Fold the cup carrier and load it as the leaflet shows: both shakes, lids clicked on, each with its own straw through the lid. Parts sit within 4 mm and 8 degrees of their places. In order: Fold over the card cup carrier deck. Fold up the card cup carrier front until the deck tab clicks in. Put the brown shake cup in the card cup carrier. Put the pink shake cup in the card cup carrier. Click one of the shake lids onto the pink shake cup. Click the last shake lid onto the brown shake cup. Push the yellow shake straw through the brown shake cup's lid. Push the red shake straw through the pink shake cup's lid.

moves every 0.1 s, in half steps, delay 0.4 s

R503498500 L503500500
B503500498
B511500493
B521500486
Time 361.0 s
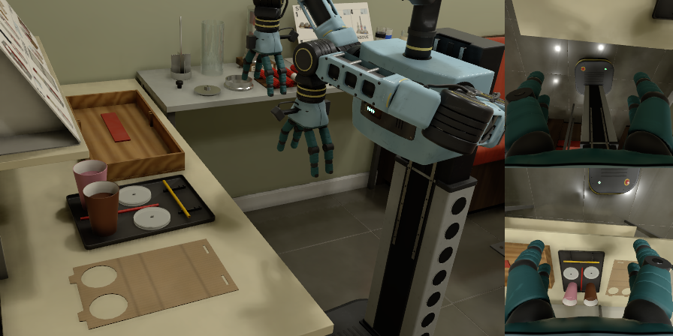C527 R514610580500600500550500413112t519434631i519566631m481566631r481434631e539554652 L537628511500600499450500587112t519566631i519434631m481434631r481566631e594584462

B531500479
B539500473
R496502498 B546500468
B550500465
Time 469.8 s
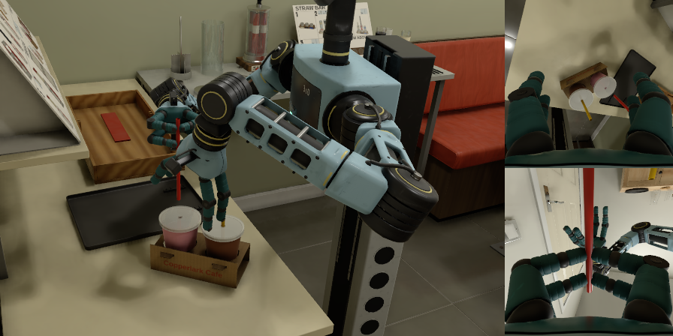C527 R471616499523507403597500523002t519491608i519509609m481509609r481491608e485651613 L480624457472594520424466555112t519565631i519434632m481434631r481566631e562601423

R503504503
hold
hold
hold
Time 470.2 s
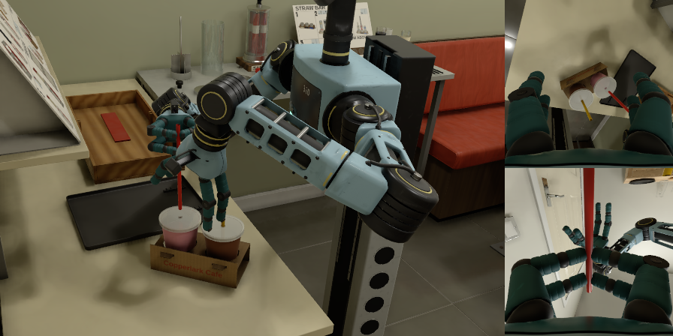C527 R471618494522500402598499522002t519491608i519509609m481509608r481491608e487653610 L480624457472594520424466555112t519565631i519434632m481434631r481566631e562601423

R500502500
R500508497
R503510497
R503510500
R501510502
R500510503
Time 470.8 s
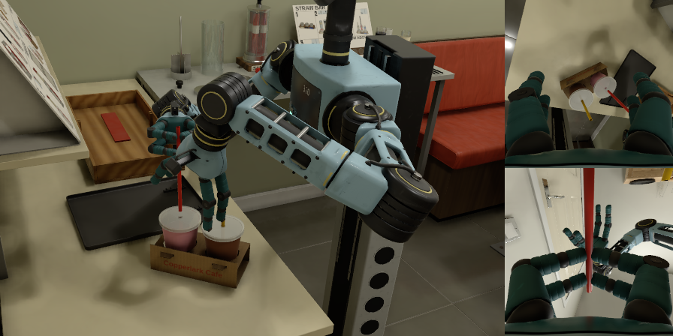C527 R471619494521500402598499521002t519491608i519509609m481509608r481491608e487654610 L480624457472594520424466555112t519565631i519434632m481434631r481566631e562601423

R503508503
R503506503
R503506503
hold
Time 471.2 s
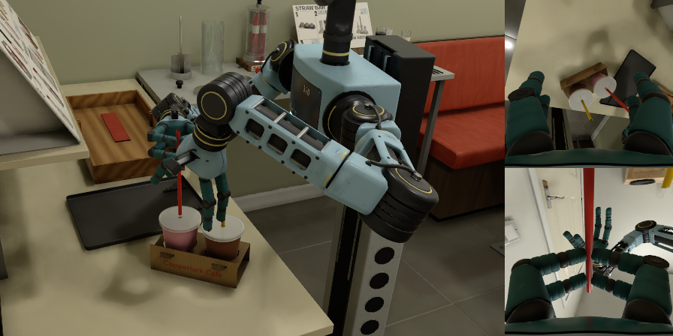C527 R471621493521500402598500521002t519491608i519509609m481509608r481491608e488654610 L480624457472594520424466555112t519565631i519434632m481434631r481566631e562601423

hold
hold
R503522503
R503546503498500501500
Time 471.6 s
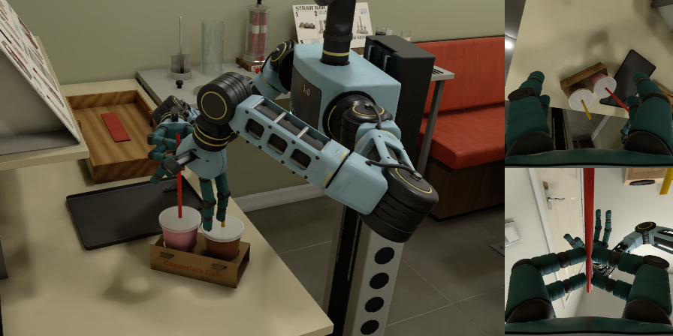C527 R471622493521500402598499521002t519491608i519509609m481509608r481491608e488655610 L480624457472594520424466555112t519565631i519434632m481434631r481566631e562601423

R503572503
R503586503e544532500
R501588504
R501580504
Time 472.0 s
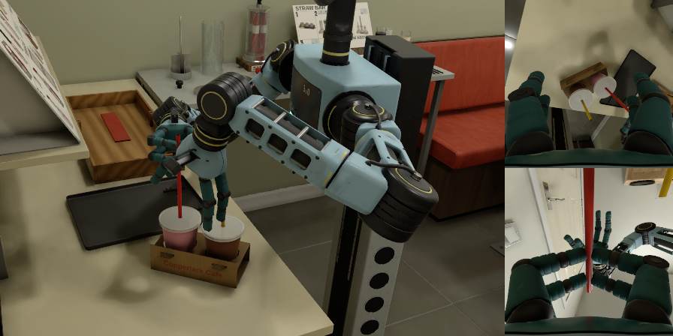C527 R471623493521500402598499521002t519491608i519509609m481509608r481491608e489655610 L480624457472594520424466555112t519565631i519434632m481434631r481566631e562601423

R501564502
R501550502
R501538502
R503528503t500503499i500493495m500493495r500506497
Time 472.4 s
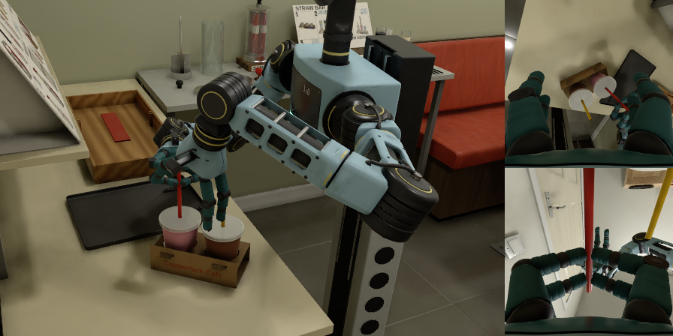C527 R471636494522499402598500522002t519491608i519509609m481509608r481491608e496661611 L480624457472594520424466555112t519565631i519434632m481434631r481566631e562601423

R503516503t500501499i500498498m500498498r500502499
Rt500499500i500501500m500501500r500499500
Rt500497500i500503500m500503500r500497500
R500500503t500495500i500505500m500505500r500495500
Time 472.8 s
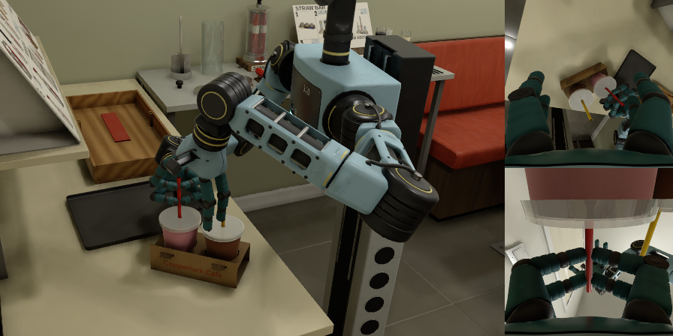C527 R471648494522499402598500522002t519491608i519509609m481509608r481491608e500663611 L480624457472594520424466555112t519565631i519434632m481434631r481566631e562601423

Rt500492500i500508500m500508500r500492500
Ri500506500
Rm500504500r500496500
R503498503498500501500
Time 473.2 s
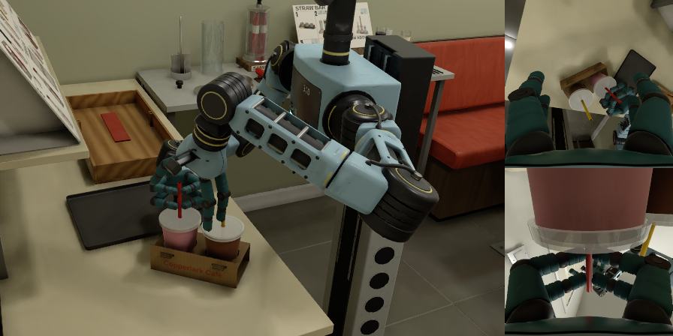C527 R472650494521499402598500521005t519490609i519511609m481510609r481490609e501664611 L480624457472594520424466555112t519565631i519434632m481434631r481566631e562601423

hold
hold
hold
R498490520t500501500i500498499m500498499r500502499
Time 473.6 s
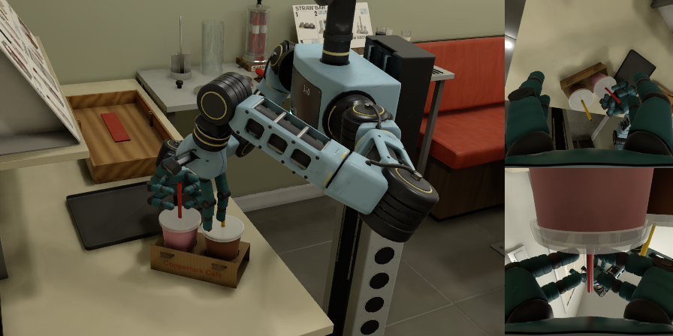C527 R471650494521500402598500521020t519482609i519518609m481518609r481482609e501664611 L480624457472594520424466555112t519565631i519434632m481434631r481566631e562601423

R492482540t500503498i500495497m500495497r500505497
R489470561t500501499i500498499m500498499r500502499
R486464574t500503499i500495498m500495498r500505498
R484454584t500499502i500502502m500502502r500498502
R484448587
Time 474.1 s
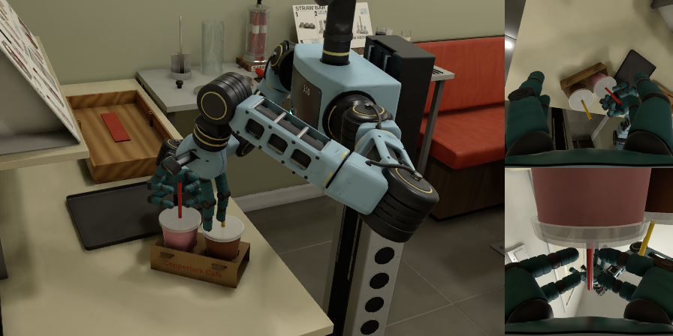C527 R471650495521499402598501521019t519482609i519518609m481517609r481483608e501664611 L480624457472594520424466555112t519565631i519434632m481434631r481566631e562601423

R483444582t500499501
R485446575e500484544
R487454566
R491462552
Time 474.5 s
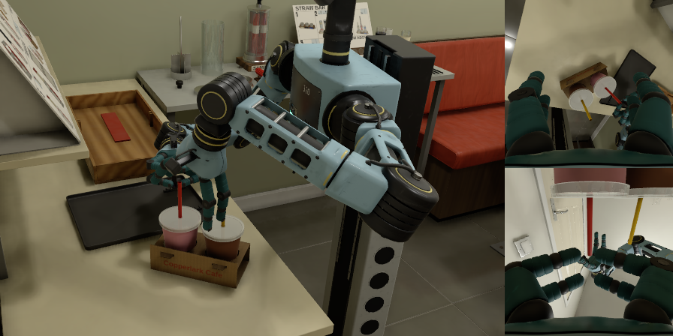C527 R468643509521500402598501521015t519484608i519515608m481515608r481485608e501662621 L480624457472594520424466555112t519565631i519434632m481434631r481566631e562601423

R496476532
hold
hold
hold
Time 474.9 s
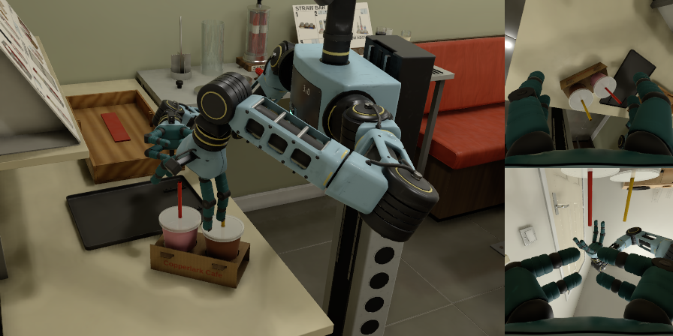C527 R465635520521500402598501521018t519483609i519517609m481517609r481483609e501658630 L480624457472594520424466555112t519565631i519434632m481434631r481566631e562601423

hold
hold
hold
hold
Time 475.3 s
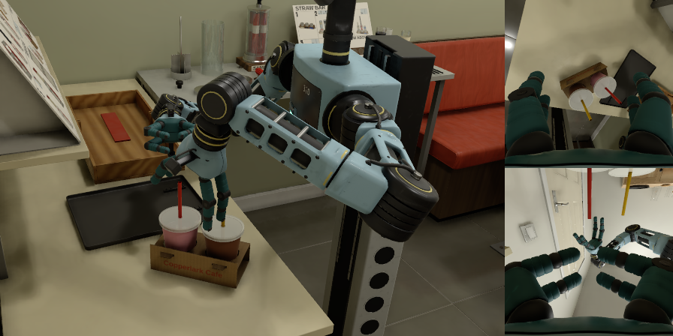C527 R465632524521499402598501521018t519483609i519517609m481517609r481483609e501657633 L480624457472594520424466555112t519565631i519434632m481434631r481566631e562601423

hold
hold
hold
hold
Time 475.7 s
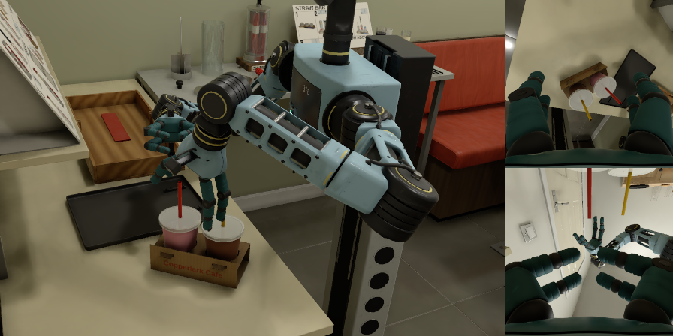C527 R465632524521499402598501521018t519483609i519517609m481517609r481483609e501657633 L480624457472594520424466555112t519565631i519434632m481434631r481566631e562601423

hold
hold
hold
hold
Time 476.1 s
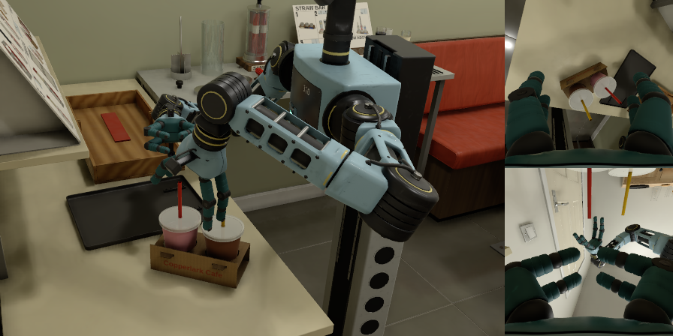C527 R465632524521499402598501521018t519483609i519517609m481517609r481483609e501657633 L480624457472594520424466555112t519565631i519434632m481434631r481566631e562601423

done
